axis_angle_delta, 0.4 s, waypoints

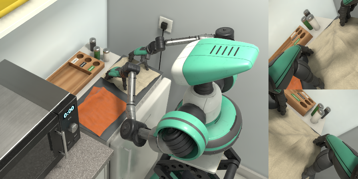R 495 -371 868, 4 -1 -100, 100 -4 4, 96, tips 16 -12 123, 21 101 126, 4 101 125, -12 101 122, -28 100 105. L 524 -187 869, 4 -2 -100, -95 31 -5, 96, tips 15 11 123, 21 -101 125, 4 -101 125, -12 -101 122, -28 -101 104. Base. Camera -111 995 2211, 29 -63 -72, -89 -46 5

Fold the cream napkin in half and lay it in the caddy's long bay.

right position: 0.6 -0.2 -0.1; rotation: -0.14 -0.85 0.51 0.4; gripper: 5.0; thumb: 0.0 3.8 0.4; index: -0.1 -1.6 0.3; middle: 0.0 -0.9 0.0; ring: 0.0 -0.5 0.0; little: 0.0 -0.3 0.1
left position: 0.8 -0.1 -0.1; rotation: -0.23 -0.97 0.11 0.5; gripper: 7.8; thumb: 0.0 -0.9 0.2; index: 0.0 0.0 0.0; middle: 0.0 0.0 0.0; ring: 0.0 -0.1 0.0; little: 0.0 0.0 0.0
base: 0.0 0.0 0.0
